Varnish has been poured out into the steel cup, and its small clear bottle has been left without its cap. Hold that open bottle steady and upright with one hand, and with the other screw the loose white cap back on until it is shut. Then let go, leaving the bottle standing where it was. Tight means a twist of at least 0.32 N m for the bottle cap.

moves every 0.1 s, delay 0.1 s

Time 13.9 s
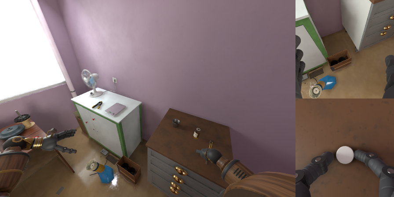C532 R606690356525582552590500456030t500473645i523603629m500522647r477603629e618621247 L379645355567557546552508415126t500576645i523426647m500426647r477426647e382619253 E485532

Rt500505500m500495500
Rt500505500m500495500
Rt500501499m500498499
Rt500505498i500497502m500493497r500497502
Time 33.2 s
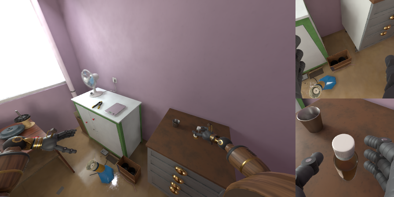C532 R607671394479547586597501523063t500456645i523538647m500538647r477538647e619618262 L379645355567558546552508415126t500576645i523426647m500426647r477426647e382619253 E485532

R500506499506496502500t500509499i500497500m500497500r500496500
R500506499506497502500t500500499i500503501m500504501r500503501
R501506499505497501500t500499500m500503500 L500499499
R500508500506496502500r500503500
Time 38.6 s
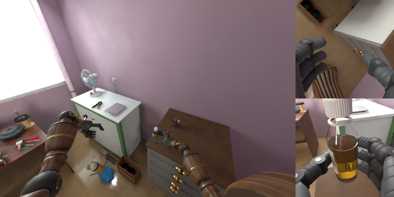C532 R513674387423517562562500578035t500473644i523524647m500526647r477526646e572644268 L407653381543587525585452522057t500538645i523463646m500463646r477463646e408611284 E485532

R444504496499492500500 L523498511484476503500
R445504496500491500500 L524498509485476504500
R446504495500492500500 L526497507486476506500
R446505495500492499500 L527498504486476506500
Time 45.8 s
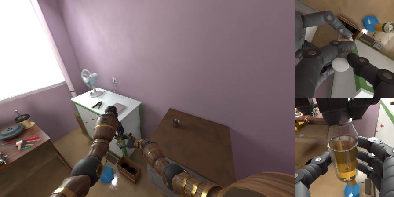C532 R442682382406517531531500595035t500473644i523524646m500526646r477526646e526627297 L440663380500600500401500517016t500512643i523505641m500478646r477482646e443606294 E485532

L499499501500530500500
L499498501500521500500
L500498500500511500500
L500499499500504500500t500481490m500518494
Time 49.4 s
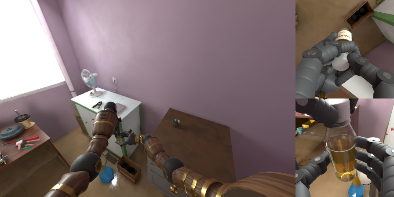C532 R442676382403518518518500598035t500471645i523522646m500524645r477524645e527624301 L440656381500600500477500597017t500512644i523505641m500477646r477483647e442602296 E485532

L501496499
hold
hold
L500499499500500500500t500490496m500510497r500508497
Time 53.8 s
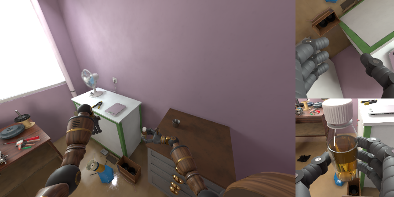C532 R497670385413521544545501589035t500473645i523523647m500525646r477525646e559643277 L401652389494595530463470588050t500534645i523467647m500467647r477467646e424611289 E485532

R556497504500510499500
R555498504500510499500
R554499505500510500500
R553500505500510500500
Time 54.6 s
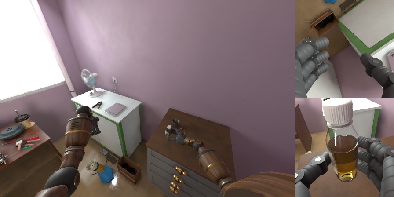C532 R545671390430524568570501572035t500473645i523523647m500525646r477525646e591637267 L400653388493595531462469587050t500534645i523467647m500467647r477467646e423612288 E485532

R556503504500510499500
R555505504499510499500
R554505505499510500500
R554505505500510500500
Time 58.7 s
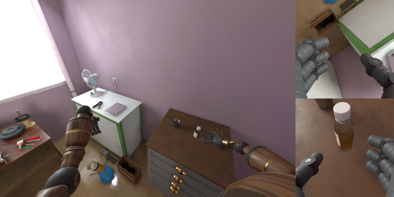C532 R614670378467559574591500541069t500456645i523543646m500543646r477543646e632599258 L400652388493595531462469587050t500534645i523467647m500467647r477467646e423612288 E485532

R502493497495500498500 L501500501
hold
R501499500 L500500500
hold
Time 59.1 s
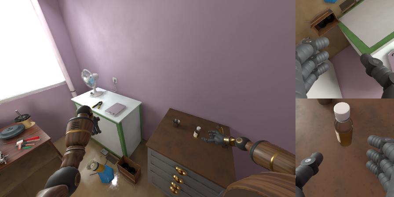C532 R615667376468564570591500541069t500456645i523543646m500543646r477543646e636589260 L400653388493595531463469587050t500534645i523467647m500467647r477467646e423612288 E485532

hold
hold
R499500500
hold
hold
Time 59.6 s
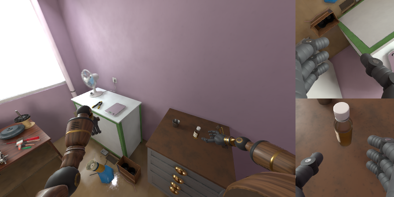C532 R615667377468564570591500541069t500456645i523543646m500543646r477543646e636590260 L400653388493595531462469587050t500534645i523467647m500467647r477467646e423612288 E485532

hold
hold
hold
hold
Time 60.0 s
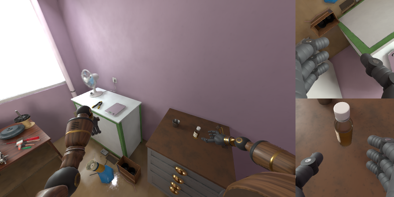C532 R615667377468564570591500541069t500456645i523543646m500543646r477543646e636590260 L400653388493595531462469587050t500534645i523467647m500467647r477467646e423612288 E485532

hold
hold
hold
hold
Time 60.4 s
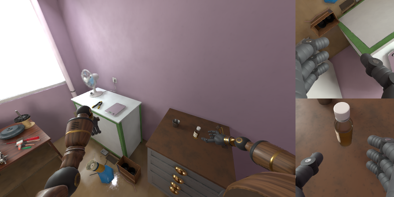C532 R615667377468564570591500541069t500456645i523543646m500543646r477543646e636590260 L400653388493595531462469587050t500534645i523467647m500467647r477467646e423612288 E485532

done
